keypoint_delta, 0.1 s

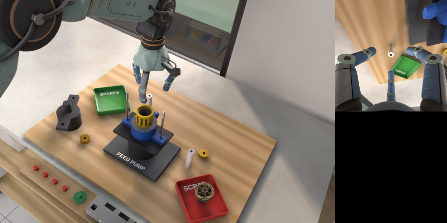R 1 578 663, 1 100 0, -98 1 -22, 77, tips 0 -46 146, 40 23 146, -40 23 146. Camera 689, 6 71 70, 100 -9 0

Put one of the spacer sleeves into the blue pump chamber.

R499503500506500501497501500t500500500i500500500m500500500
